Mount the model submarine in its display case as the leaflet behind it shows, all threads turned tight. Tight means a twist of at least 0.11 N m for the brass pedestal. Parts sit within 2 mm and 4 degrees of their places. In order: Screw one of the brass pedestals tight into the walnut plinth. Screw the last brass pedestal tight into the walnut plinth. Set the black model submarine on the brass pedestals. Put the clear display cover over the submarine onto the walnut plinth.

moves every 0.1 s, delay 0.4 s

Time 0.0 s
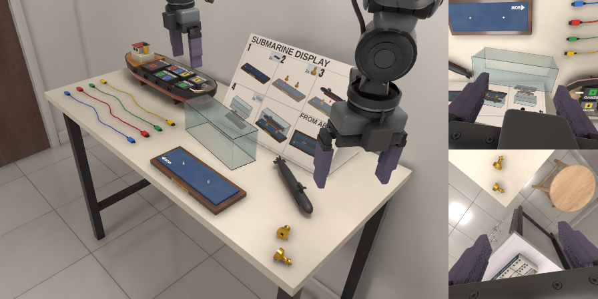C535 R552596365501600501599499511094e519499305 L478592479507600498448505586094e407489481

hold
B502503505
B509512516
B517525531
B524536545
B529544556
B532548561
B532549562
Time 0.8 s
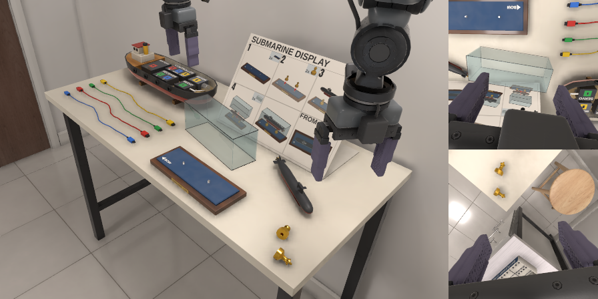C535 R552596373501600501599499514094e520499310 L474592485507600498446505584094e404489483

B530546558
B525540550
B519530538
B512518524
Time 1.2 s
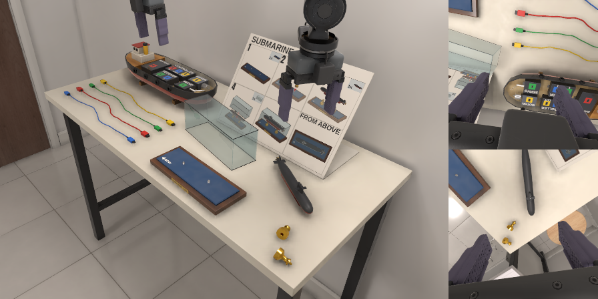C535 R542596425500600501595499531094e523499353 L446592522507600500432505573094e380489506

B505507509
hold
hold
hold
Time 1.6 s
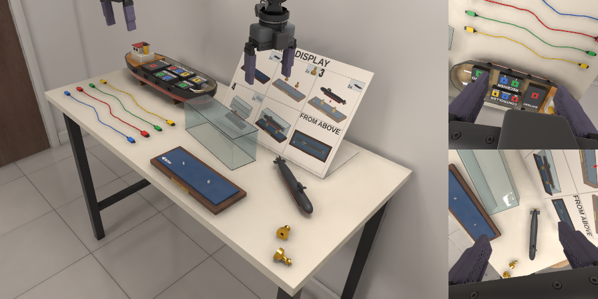C535 R527596465500600501590499544094e518499395 L419592548507600501422505563094e353489524

hold
hold
hold
R501502493500502500460 L502501494499497499460
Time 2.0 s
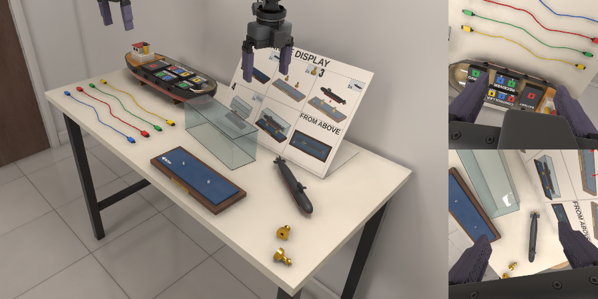C535 R527596466500600501590499545094e517499399 L418592548507600501422505563094e351489525

R503505484500506500460 L505503487499493498460
R505511471500510500460 L510508476498488497460
R507517461500514500460 L515511466496482495460
R507521454500517501460 L517514458495478494460
R507524452500518501464 L518516456494477494460
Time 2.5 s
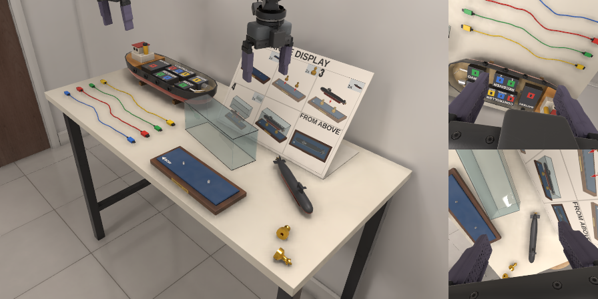C535 R527596465500600501590499544094e517499398 L419592548507600500421506561094e351489525

R508527452500518500500 L519518456493476494460
R508529454500518500500 L519519456493476495460
R508531455500518500500 L518520456492476495460
R508532456500518500500 L519521457491476494472
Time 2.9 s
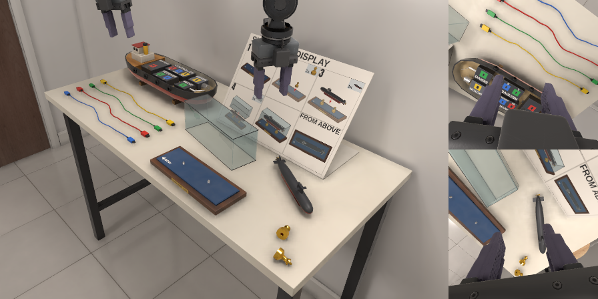C535 R530603450500600501597500525054e517501385 L424596534514599498409514539054e348495526

R507534457500518500500 L518522458491476495500e505530492
R507536459500518500500 L517523458490476495500e506531490
R507538461500518500500 L518524458490477495500e504534488
R506540464500518500500 L517526459489477496500e504537485
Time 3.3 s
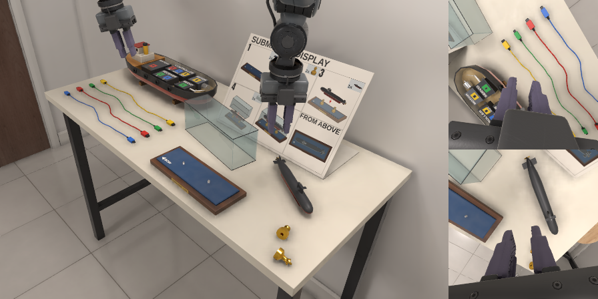C535 R534616429500600501600500497024e515502372 L432605514523597495403524502014e349507525

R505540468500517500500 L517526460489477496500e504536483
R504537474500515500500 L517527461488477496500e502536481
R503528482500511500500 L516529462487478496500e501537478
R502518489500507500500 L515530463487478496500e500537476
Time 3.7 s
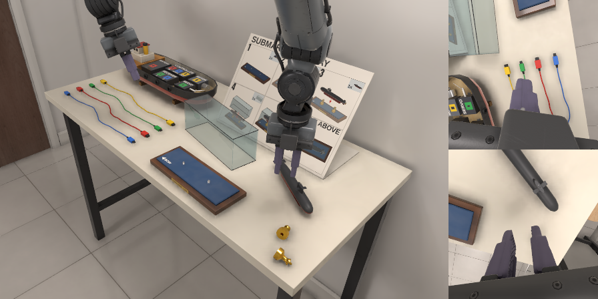C535 R537632411500600500595500470024e514505369 L440615496533594491411528463000e351521521

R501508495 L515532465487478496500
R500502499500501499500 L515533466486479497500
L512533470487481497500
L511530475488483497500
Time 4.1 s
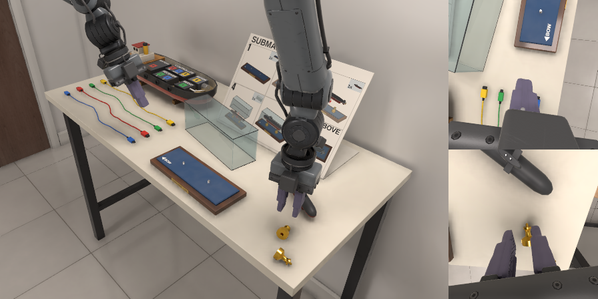C535 R538648399499600500586501449024e514512373 L448627478542590487431522431000e353537512

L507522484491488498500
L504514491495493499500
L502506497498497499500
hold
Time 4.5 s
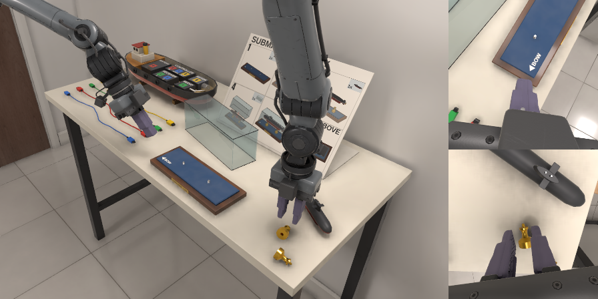C535 R539650398500600500584500446024e514513374 L454642463551585484458508410000e353553499

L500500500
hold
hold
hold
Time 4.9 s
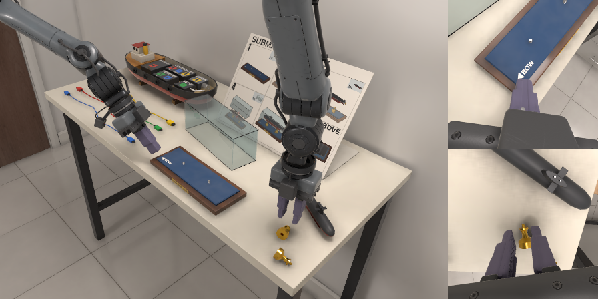C535 R539650398500600500584500446024e514513374 L456648458555582483470500405000e353559492

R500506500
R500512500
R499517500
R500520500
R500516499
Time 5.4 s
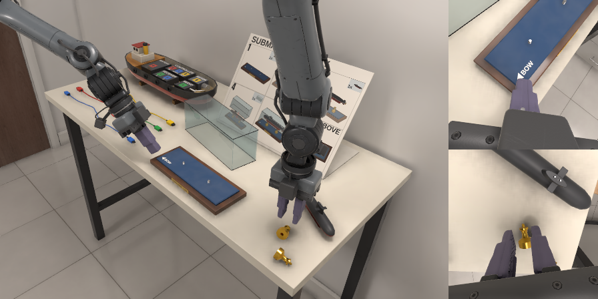C535 R539650398500600500584500446024e514513374 L456649458555582483470500405000e353559492

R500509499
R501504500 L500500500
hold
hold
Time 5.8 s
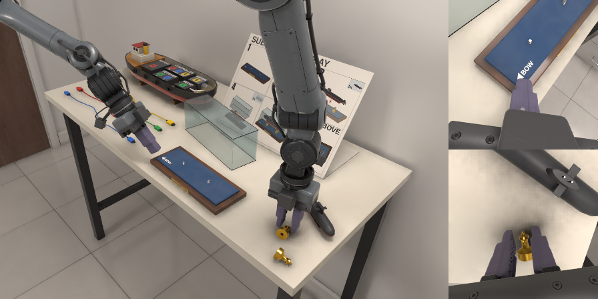C535 R539658398500600500584500446024e513518378 L456649458555582483470500405000e353559492

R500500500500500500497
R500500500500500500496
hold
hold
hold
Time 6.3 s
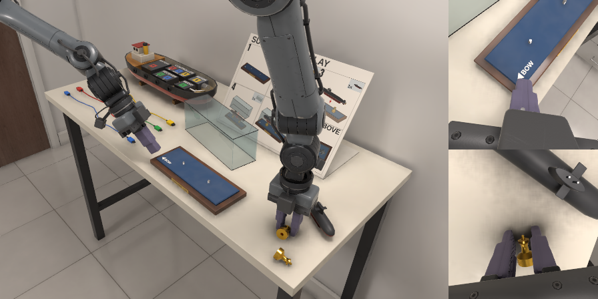C535 R539659398500600500584500446024e513521379 L456649458555582483470500405000e353559492

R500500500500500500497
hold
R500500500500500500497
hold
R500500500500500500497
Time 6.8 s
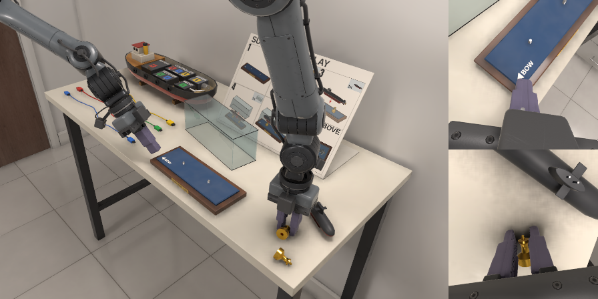C535 R539659398500600500584500446020e513521379 L456649458555582483470500405000e353559492

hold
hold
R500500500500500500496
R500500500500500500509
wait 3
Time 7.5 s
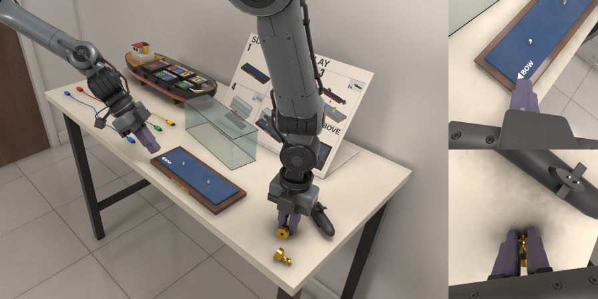C535 R539659398500600500584500446014e513521379 L456649458555582483470500405000e353559492

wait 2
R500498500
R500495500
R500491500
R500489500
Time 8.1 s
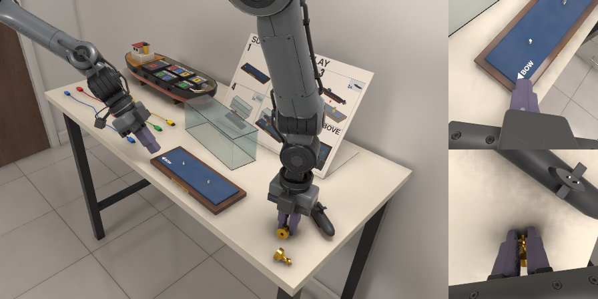C535 R539659398500600500584500446014e512521379 L456649458555582483470500405000e353559492

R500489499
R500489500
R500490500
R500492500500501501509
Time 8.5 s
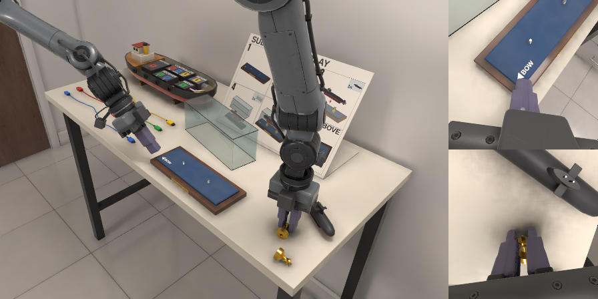C535 R539657398500600500584500446015e513519378 L456649458555582483470500405000e353559492

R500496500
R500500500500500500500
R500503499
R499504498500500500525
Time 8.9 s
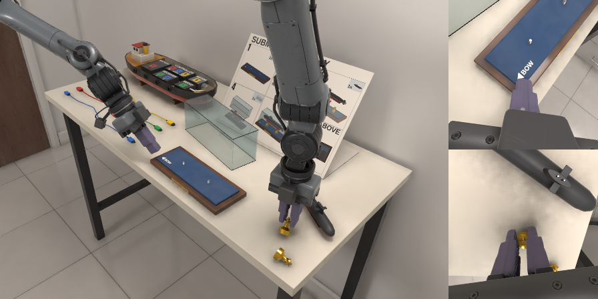C535 R539652398500600500584500446015e513515375 L456649458555582483470500405000e353559492

hold
R500501500
hold
hold
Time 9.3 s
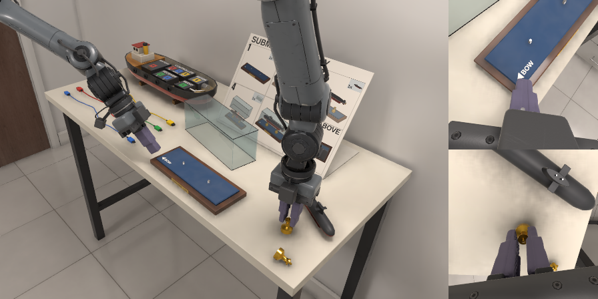C535 R539652398500600500584500446021e513515375 L456649458555582483470500405000e353559492

hold
R499504499e501501506 L500504500
R499508499e500504507 L499508499
R499510499 L499511499
R499512497 L500511499
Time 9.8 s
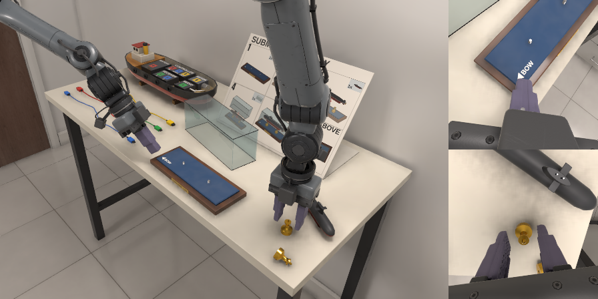C535 R538653397500600500584500446040e513515375 L456649458555582483470500405000e353559492

R499510499 L500510499
R500507500500500500460 L500507500
L501504500
R501501500 L501505500
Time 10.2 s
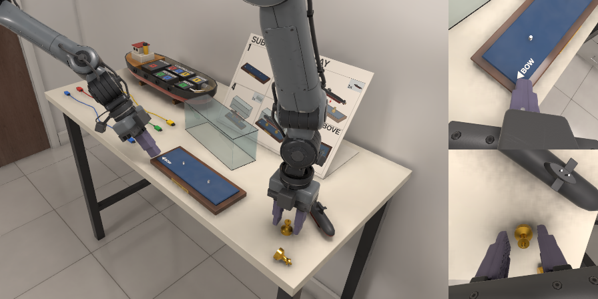C535 R538656397500600500584500446040e513517377 L456652458555582483470500405000e353560490

L501506500
hold
hold
hold
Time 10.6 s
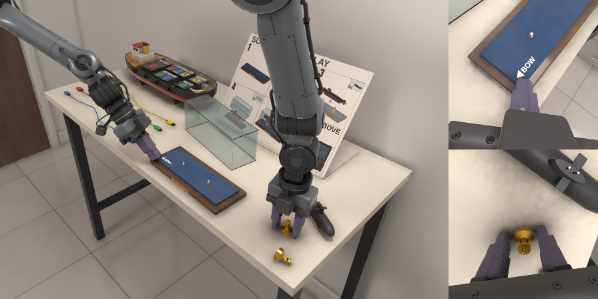C535 R538659397500600500584501446036e513520379 L456654458555582483470500405000e354560489

hold
hold
hold
R501499499
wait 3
R501494500500499500500
R499488501500497500500
R496478504500492499500
R490469508500487500500
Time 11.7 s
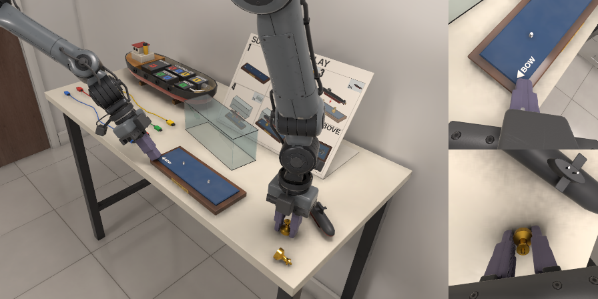C535 R538659397500600500584501446025e513520379 L456654458555582483470500405000e354560489

R484464514499483500500
R479463519499479500500
R474465523500477501500
R471469525500477501500
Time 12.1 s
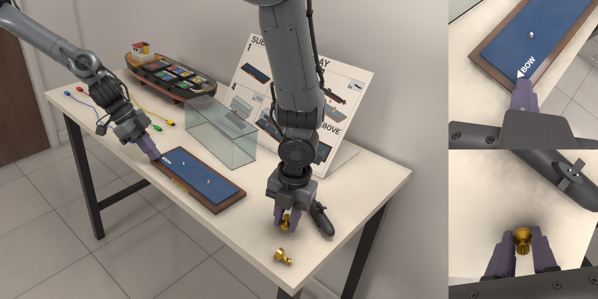C535 R537654398500600500587500451025e513515376 L456654458555582483470500405000e354560489

R469473528500477500500
R468475529500477500500
R466479530500477501500
R465483531500477501500
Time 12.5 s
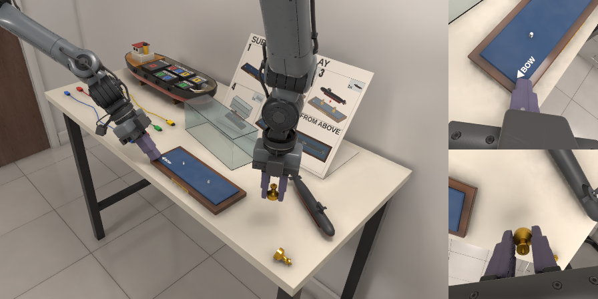C535 R528638406500600500598500480025e513505367 L456654458555582483470500405000e354560489

R464487532500477500500
R464491532500477500500e506505530
R463498532499477500500
R464504532500477500500
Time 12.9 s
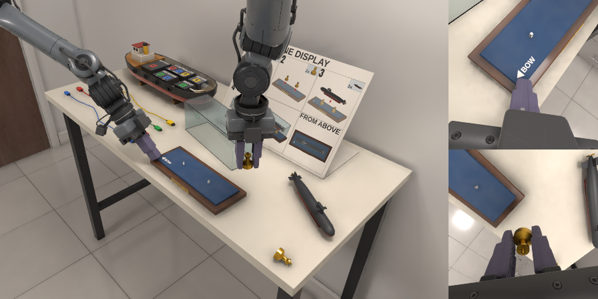C535 R513627419500600500599500515025e513503367 L456654458555582483470500405000e354560489

R465514530500477500500
R468521528500477500500
R472529525500477500500
R476535520500477500500
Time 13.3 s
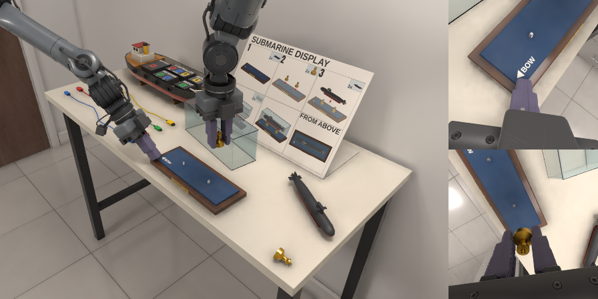C535 R497624433500600500587500549025e516506379 L456654458555582483470500405000e354560489

R482537515500479501500e489521537
R487535512501482501500
R493526507501487500500
R496516503500492499500
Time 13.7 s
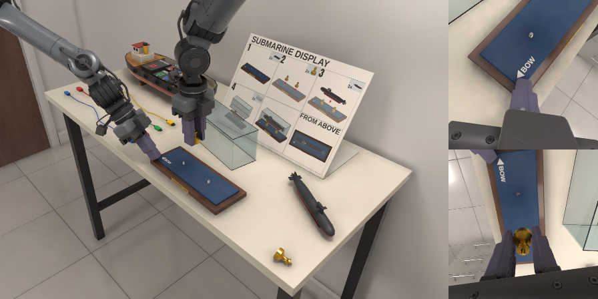C535 R482633446500600500565500576025e515514399 L456654458555582482470500405000e354560489

R500507501500496500500
hold
hold
hold
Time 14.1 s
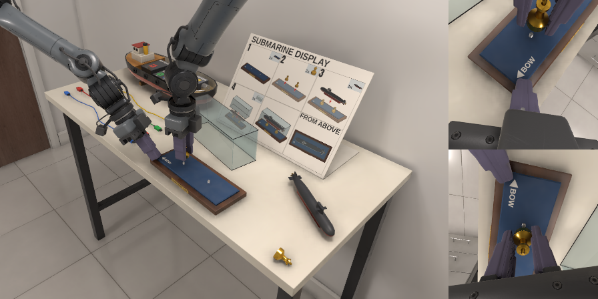C535 R476648451500600500542500591025e510523412 L456654458555582483470500405000e354560489

R500502500
R500504500
R500506500
R500506500
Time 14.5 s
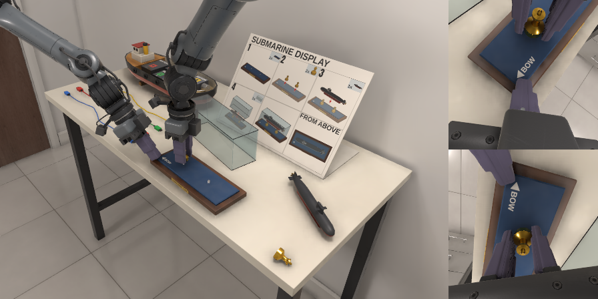C535 R476650452499600500538500592025e509524413 L456654458555582483470500405000e354560489

R500505499
R500503499
hold
hold
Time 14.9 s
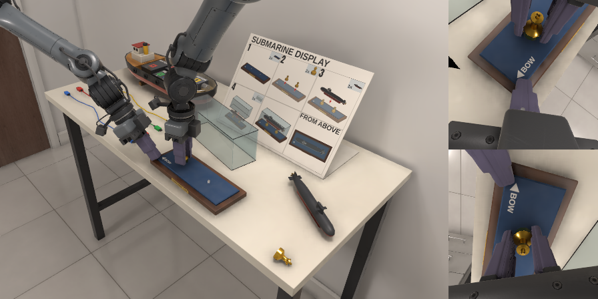C535 R475651452500600500538500592025e509525414 L456654458555582483470500405000e354560489

hold
hold
R500501500
hold
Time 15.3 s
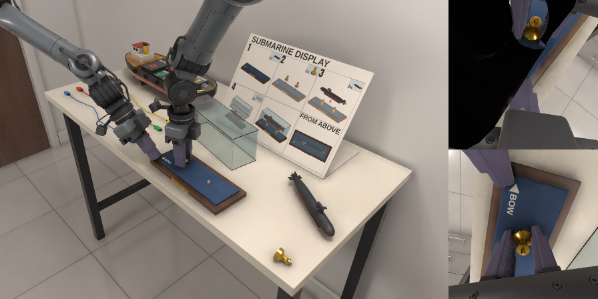C535 R475653452500600500538500592025e508526414 L456654458555582483470500405000e354560489

hold
R500501499500517499500
R500501499500534499500
R500501500500545500500
R499501500500552500500
R499501500500555500500
R499501500501555500500
R500501500501555500500
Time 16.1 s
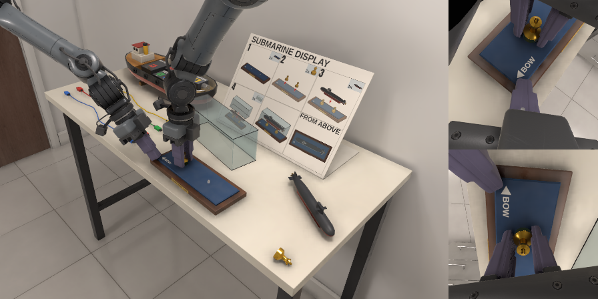C535 R475653452500600500560500580025e508528413 L456654458555582483470500405000e354560489

R500501500500555500500e498507492
R500501500500555500500
R499501500500555500500
R499501500500556500500
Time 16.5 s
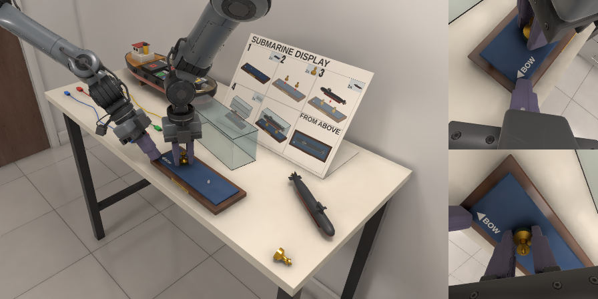C535 R475653452500600500599500513025e508532407 L456654458555582483470500405000e354560489

R500501500500555500500
R500501500500555500500
R500501500500555500500
R500501500500555500500e496507493
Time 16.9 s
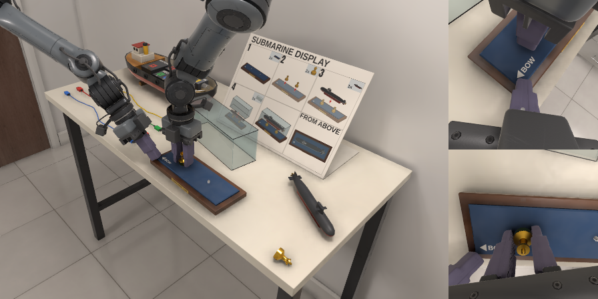C535 R475653452500600500577500436025e507535403 L456654458555582483470500405000e354560489

R500501500500555500500
R500501500500555500500
R500501500500554500500
R500501500500554500500
